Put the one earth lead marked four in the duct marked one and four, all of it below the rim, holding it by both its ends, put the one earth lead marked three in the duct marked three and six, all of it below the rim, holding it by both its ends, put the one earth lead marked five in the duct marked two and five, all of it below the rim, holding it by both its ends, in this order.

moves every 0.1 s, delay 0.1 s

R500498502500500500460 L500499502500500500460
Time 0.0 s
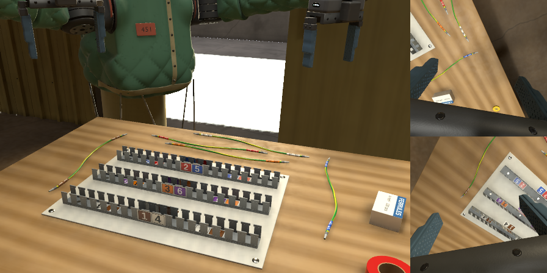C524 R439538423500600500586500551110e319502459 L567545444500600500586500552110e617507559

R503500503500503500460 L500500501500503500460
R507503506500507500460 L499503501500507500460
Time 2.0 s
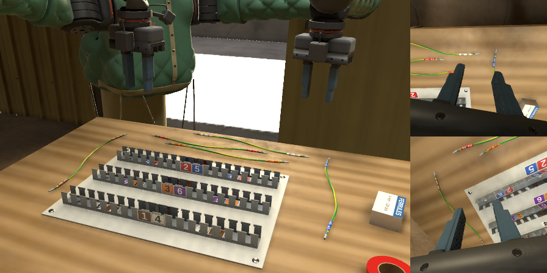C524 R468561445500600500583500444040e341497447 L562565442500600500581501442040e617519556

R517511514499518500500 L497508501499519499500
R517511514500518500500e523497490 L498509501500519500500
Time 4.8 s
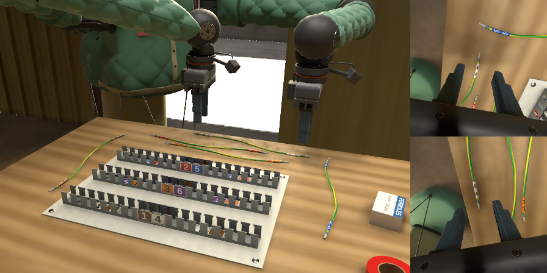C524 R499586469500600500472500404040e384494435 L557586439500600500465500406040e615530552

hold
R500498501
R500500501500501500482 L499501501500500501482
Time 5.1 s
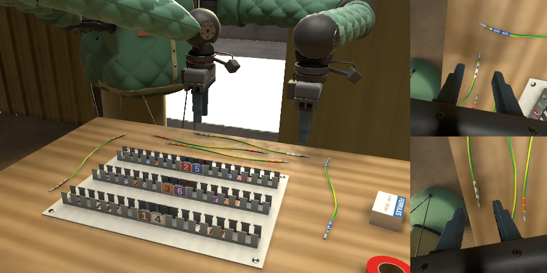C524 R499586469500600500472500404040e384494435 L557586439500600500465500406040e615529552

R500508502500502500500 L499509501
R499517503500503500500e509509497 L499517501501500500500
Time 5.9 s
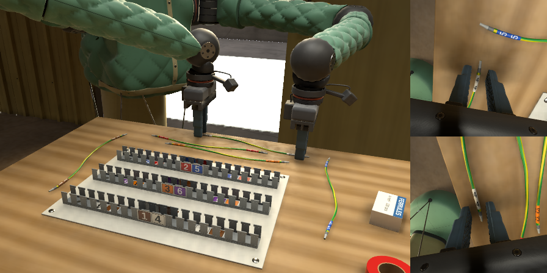C524 R499597470500600500467500405022e387498434 L557598440500600501465501406022e614536552

hold
hold
R500500501 L500500501
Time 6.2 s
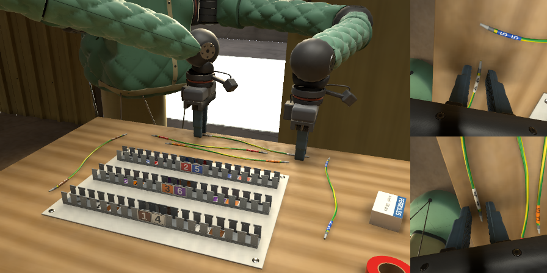C524 R499597470500600500467500405022e387499434 L557598440500600501465501406022e614536552

R500501501 L500501501e497502496
R500501501 Le497502496
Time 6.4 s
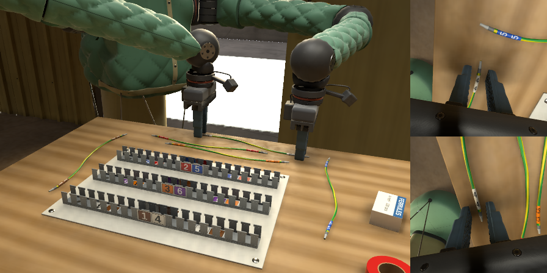C524 R499598470500600500467500405022e387499434 L557598440500600500465500406022e614536552

hold
hold
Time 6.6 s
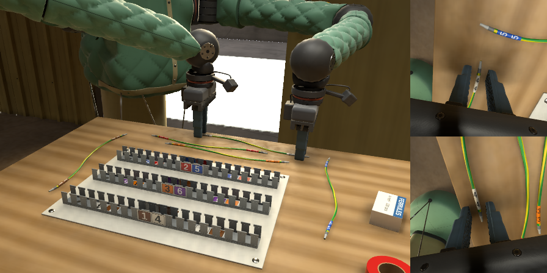C524 R499598470500600500467500405022e387499434 L557598440500600500465500406022e614535552

R500501500500500500478 L500501501500500500478
hold
hold
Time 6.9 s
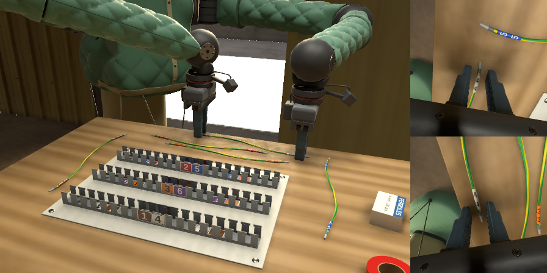C524 R499598470500600500467500405021e387499434 L557598440500600500465500406022e614535552

hold
hold
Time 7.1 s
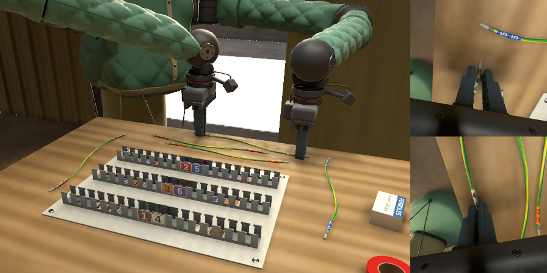C524 R499598470500600500467500405003e387499434 L557598440500600500465500406003e614535552

hold
R500495501 L500495501
R500485501 L500485501
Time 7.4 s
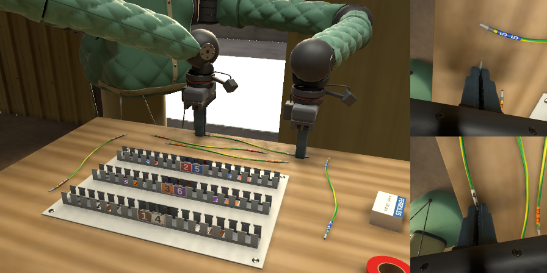C524 R499598470500600500467500405003e387499434 L557598440500600500465500406003e614535552

R499470501 L499470500
R498459500e492483505 L498458500e496483494
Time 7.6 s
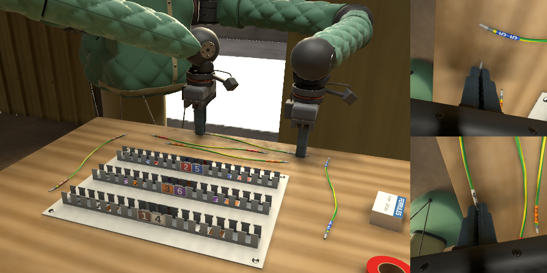C524 R499595469500600500467500405003e386498434 L557596439500600500465500406003e614534552

R492458491e485485506 L493458492e491482487
R484467476e475493506 L485467478499500500500e481488475
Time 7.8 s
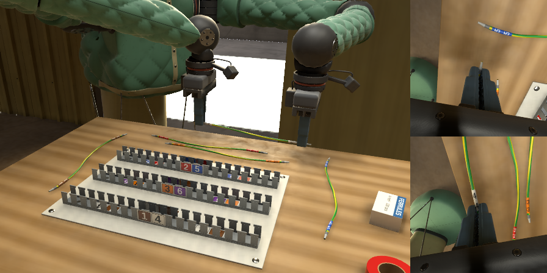C524 R499587469500600500467500405003e384494436 L556588439500600500465500406003e614530552

R476479461501500501500e467502505 L477479465499500500500e471494464
R472491453e467508505 L474490459498500499500e467499461
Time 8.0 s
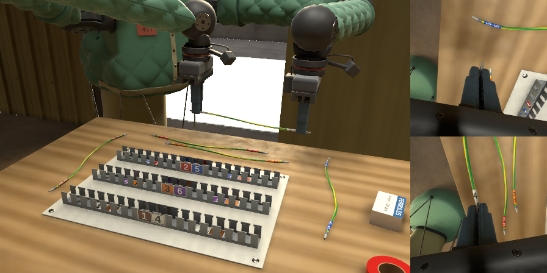C524 R496580465500600499467499405003e378491437 L554580435500600500465499406003e612527548

R471498453500500502500e470511504 L474497458497499499500e467502461
R471499453e472512504 L473499458e463504461
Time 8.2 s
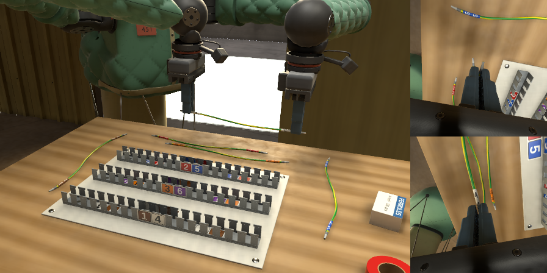C524 R491578455499600501468501405003e370492438 L549578426500600499465499406003e606525540

R472498455e476510504 L474498460497500499500e461504463
R471498454500500501500e478510504 L473498460497500499500e458504464
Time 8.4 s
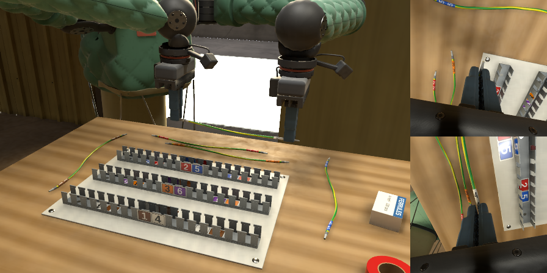C524 R485578444498600501468500405003e363494440 L543578417500600498466498406003e599525533

R471498453500500502500 L473498459497500499500e455505463
R471498454 L474499458497500500500e454505466
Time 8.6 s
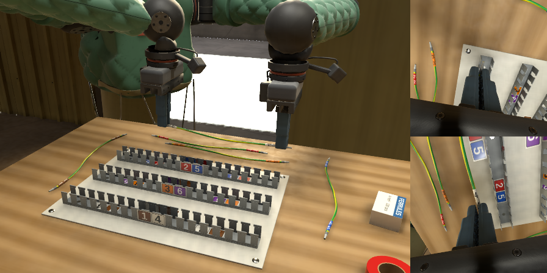C524 R478578434498600501468500405003e356496441 L537578408501600496466497406003e591525525

R471498454 L474499458497500500500
R472498454500500501500 L475498459497499499500
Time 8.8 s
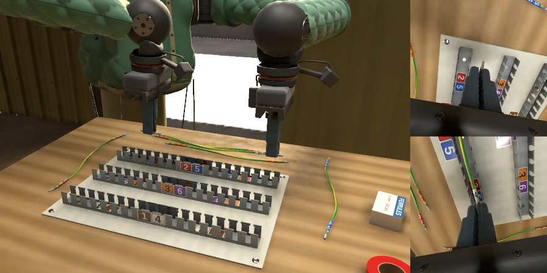C524 R472578424496600502468500405003e352497442 L532578399501600495466495406003e582525519

R472499454500500502500 L474498460496499499500
R471498454e495507501 L474499459
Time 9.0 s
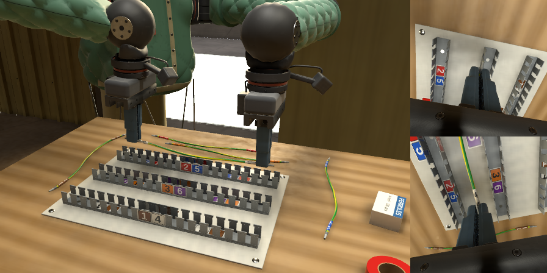C524 R466578414496600502468501405003e348499443 L526578390501600493466494406003e573525512

R472500455 L475501460497500499500
R473503457500500501500 L476503462497500499500e426505472
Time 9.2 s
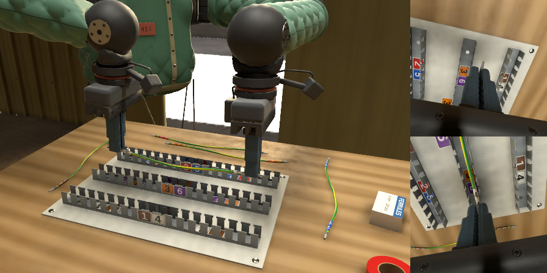C524 R460578404495600502468501405003e345500444 L521578381501600492467493406003e562526506

R478511466500501502500 L481511470497500499500
R487521480 L489521482
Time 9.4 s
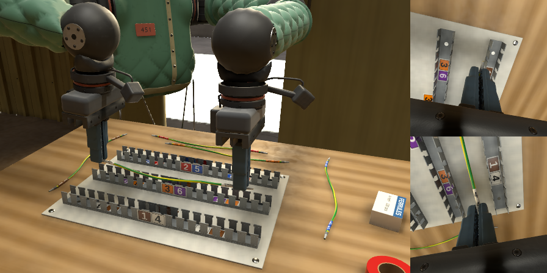C524 R454579394495600503468501405003e343502445 L516579372502600490467492406003e549526501

R497524493 L497525495
R503519498 L499519501
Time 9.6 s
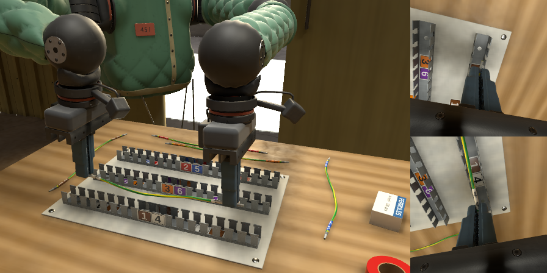C524 R451584389494600503467501406003e344504444 L512584367503599489467491406003e541528498

R503510500 L498511503499500500500
R501502501
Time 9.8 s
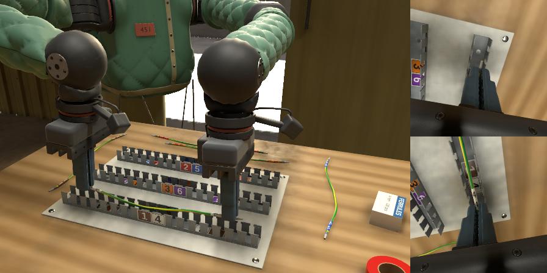C524 R451589388493600502467500406003e345506443 L512589367503599489467490406003e540531498

L499499503
hold
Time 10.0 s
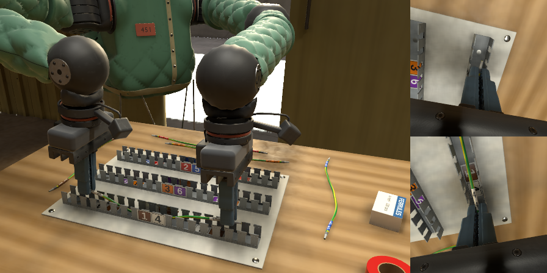C524 R452590388493600502467500406003e345506443 L512590367503599488467490406003e541531498

hold
R501499501
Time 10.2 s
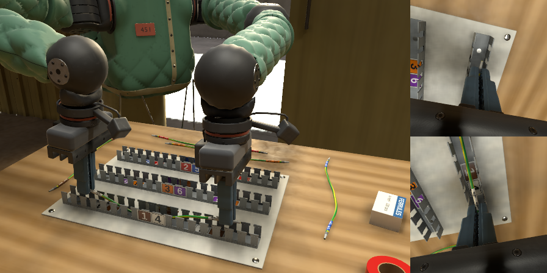C524 R451589388493600502467500406003e344506443 L511590367503599488467490406003e540531498

hold
R501498502
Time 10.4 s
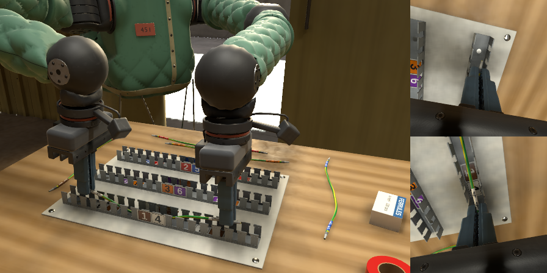C524 R452590388493600502467500406003e345506443 L512590367503599488467490406003e541531498

R501498502
hold
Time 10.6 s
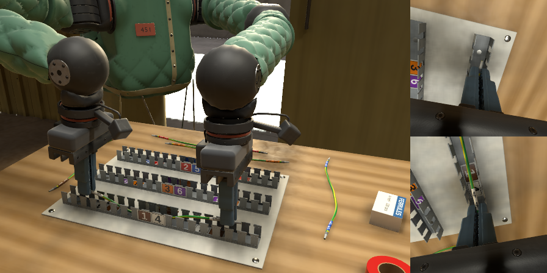C524 R452590388493600502467500406003e345506443 L512590367503599488467490406003e541531498

R501498501
hold
R501498501500499500537 L500498503500500500537
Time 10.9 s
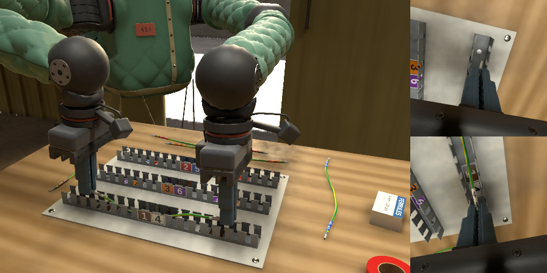C524 R452590388493600502467500406003e345506443 L512590367503599488467490406003e541531498

hold
hold
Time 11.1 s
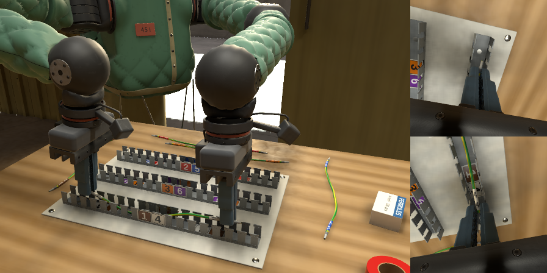C524 R452590388493600502468500405018e345506443 L512590367503599489467490406005e541531498

R500498502
hold
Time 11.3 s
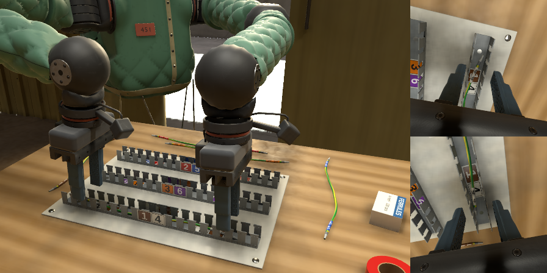C524 R452590388493600502468500405040e345506443 L512590367503599489467490406040e541531498

hold
R500496502 L501496503
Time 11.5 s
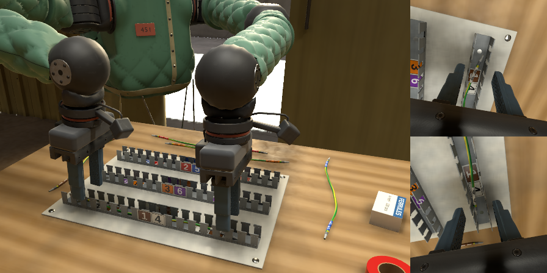C524 R452590388493600502468500405040e345506443 L512590367503599489467490406040e541531498

R503488508e506496498 L503487508500499500500
R507479516 L507478515
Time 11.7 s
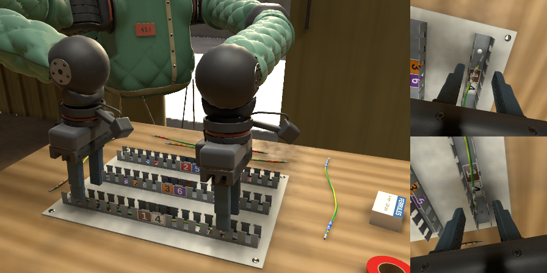C524 R452588389493600502468500405040e345505443 L512588368503599489467490406040e543530498

R514478528499500499500e506497498 L515477528501498501500e527493509
R519484539e505496499 L520483539502497502500e541496514
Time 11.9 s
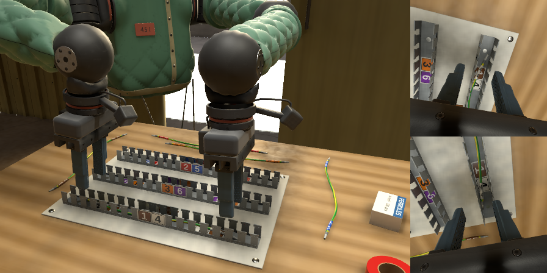C524 R454584392494600502468500405040e345504444 L514584371503599489468490406040e546529500

R522493546500499499500e508497497 L524492546502496501500e546501520
R523499548500499498500e510499496 L524500548503496501500e546506522
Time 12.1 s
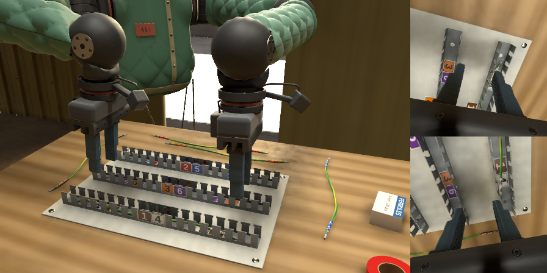C524 R458582401494600501468499405040e344503444 L518581380502599490470491405040e557527504

R523503550500499498500e511501495 L525504550503496501500e544509524
R523503550500499498500e514500494 L525504550503496502500e542509526
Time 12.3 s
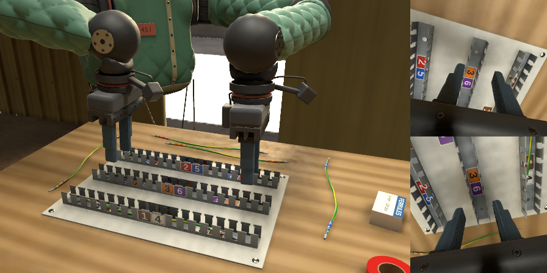C524 R463583411496600501468500405040e345501444 L523582390502600492473493404040e569526510

R523502549e517498493 L525503549503496502500e538508526
R523503550500499499500 L526504550504496501500e537509527
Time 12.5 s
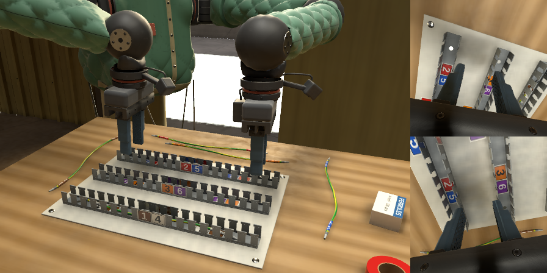C524 R467584421497600501469500405040e347501443 L528583400501600493476494403040e580527517

R523503548500499499500 L524504549504496501500e533509527
R523503549500499498500 L525504549503496501500e534508529
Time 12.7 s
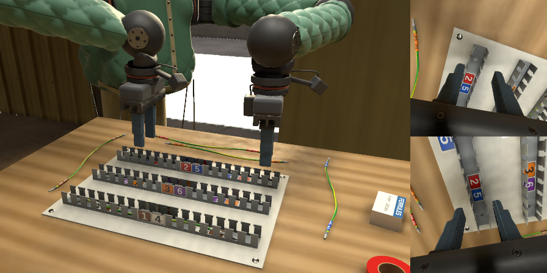C524 R472584432498600500470500405040e350499442 L533584410501600495479496402040e589528524

R521502544500499498500 L522504545503497501500e529507527
R518502539 L520504540503497501500
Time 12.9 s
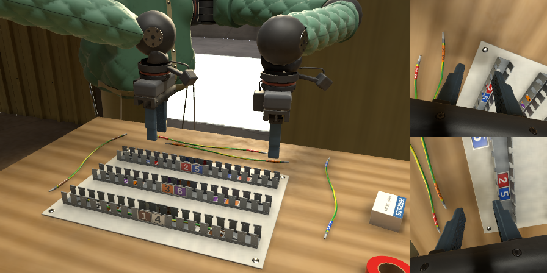C524 R477585442499600500470500404040e354499441 L538585420501600497482497402040e597529531

R514501530 L515503531503497501500
R510501522500500499500 L511502523
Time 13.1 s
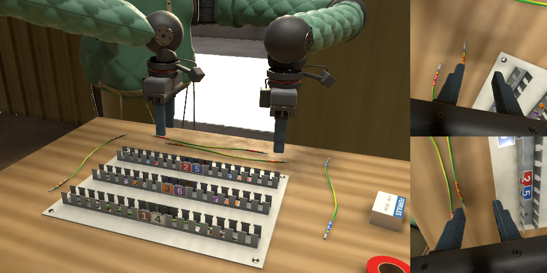C524 R480586449499600500471500404040e358498440 L542586428500600498484499401040e603529537

R505499511 L505500512
R501499505
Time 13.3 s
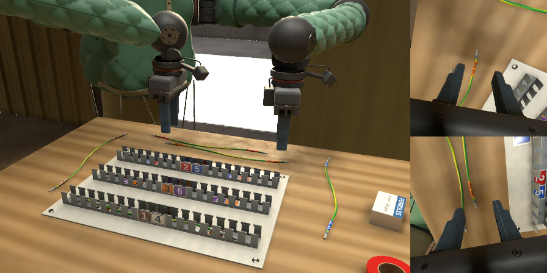C524 R482586453500600500471500404040e361498439 L544586432500600500485500401040e606530541

hold
hold
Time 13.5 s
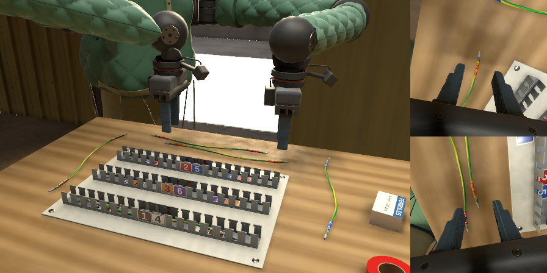C524 R482586453500600500471500404040e361498439 L544586432500600500485500401040e607530542

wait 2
L500498501
R499498501
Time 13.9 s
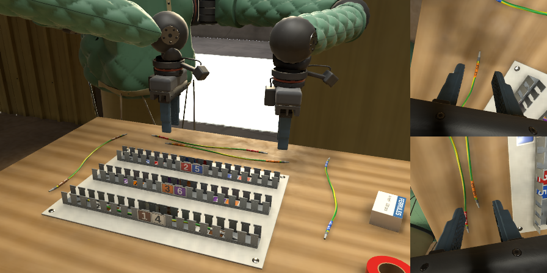C524 R482586453500600500471500404040e361498439 L544586432500600500485500401040e607530542

hold
hold
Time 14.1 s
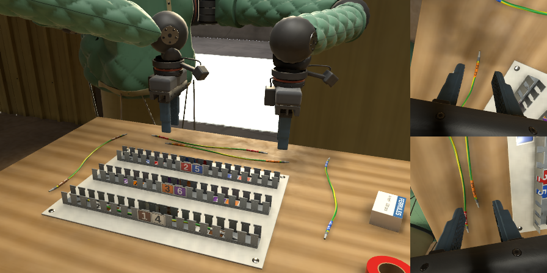C524 R482586453500600500471500404040e361498439 L544586432500600500485500401040e607530542

hold
R501507502500501500475 L500508502500499500482
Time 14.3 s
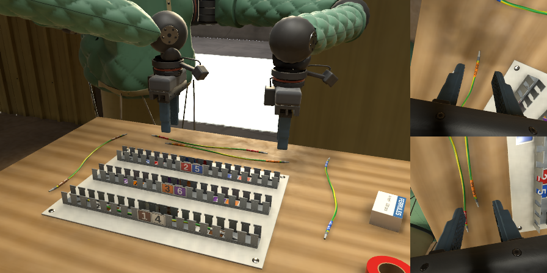C524 R482586453500600500471500404040e361498439 L544586432500600500485500401040e607530542

R501517503500502501500 L500517502
R501522502500502501500e512510494 L500522502500499500500
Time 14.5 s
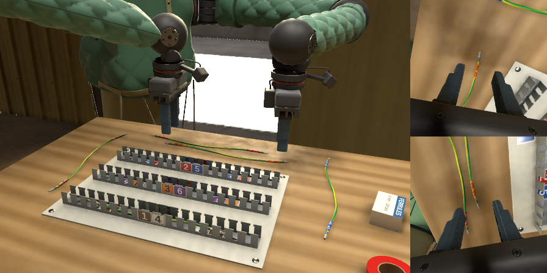C524 R482589453500600500470500405037e361499439 L544589432500600500485500401030e607531542

R501521502499502500500e511508495 L500521502
R500516502e508508496 L500517503
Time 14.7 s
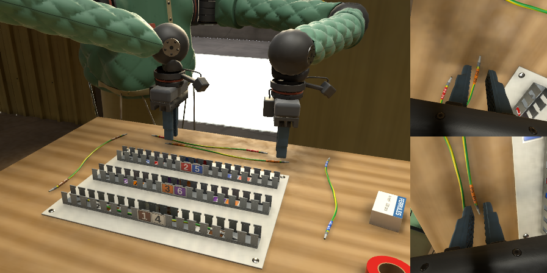C524 R482594453500600500468500405015e363500438 L544594432500600500486500401022e607533542

R500510502 L500509502
R500504501 L500503501
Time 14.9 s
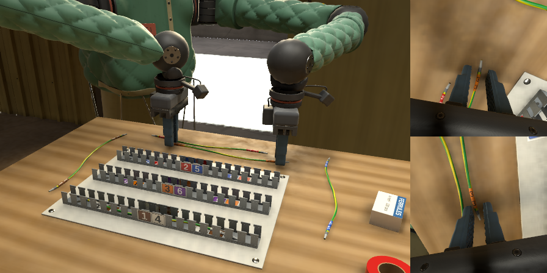C524 R482597454500600500468500405015e364501437 L544597432500600500486500401022e607535542

hold
hold
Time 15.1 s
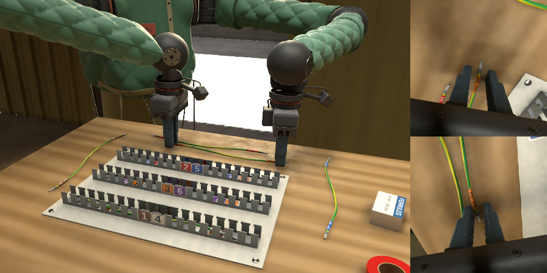C524 R482598454500600499468499405015e364502437 L544598432500600500486500401022e607536542

R500500502500500500485 L500500501500500500478
hold
hold
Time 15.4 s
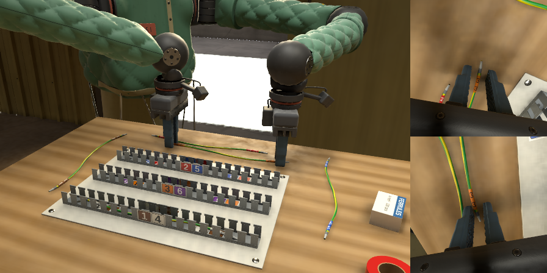C524 R482598454500600500468500405015e364502437 L544598432500600500486500401022e607536542

hold
hold
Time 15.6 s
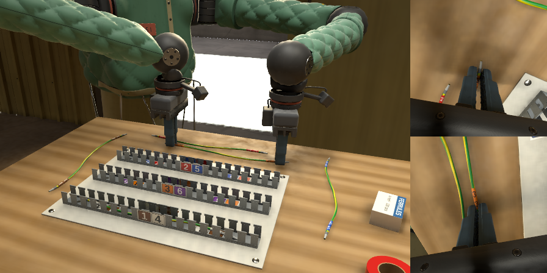C524 R482598454500600500468500405003e364502437 L544598432500600500486500401003e607536542

hold
R500495500 L500495501
R500486500 L500486501
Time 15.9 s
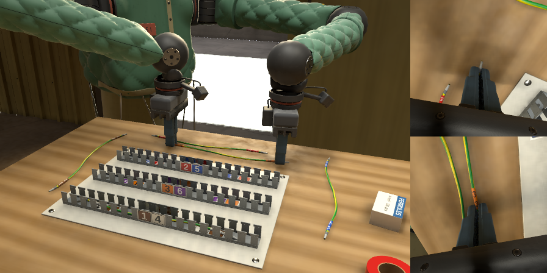C524 R482598454500600500468500405003e364502437 L544598432500600500486500401003e607536542

R500474501 L500473501e497489496
R500463501 L500463501
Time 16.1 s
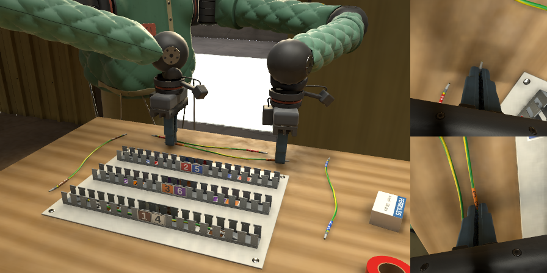C524 R482596453500600500468500405003e363502438 L544596432500600500486500401003e607535542

R497460494500500501500 L496460494500501499500
R490464482 L489465483500502499500
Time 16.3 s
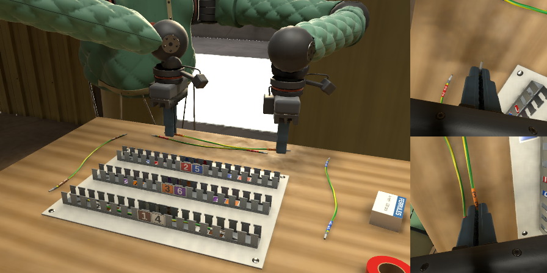C524 R482589453500600499468500405003e362498439 L544589432500600500486500401003e607531542

R483474468501500502500 L481473469499504499500
R478487460501500502500e483503506 L477487461499505498500e463493463
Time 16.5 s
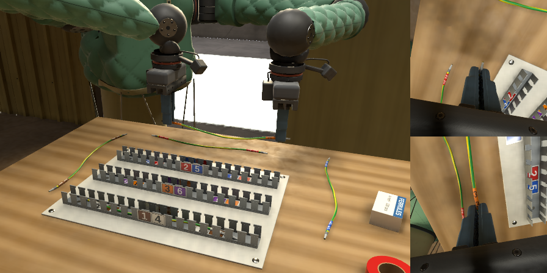C524 R480581450499600499468499405003e358496440 L542581428501600500485500401003e604527538

R477496457501500502500e485506505 L476496457499506498500e459496460
R476498456500500502500e487507504 L476498456499506498500e455499460
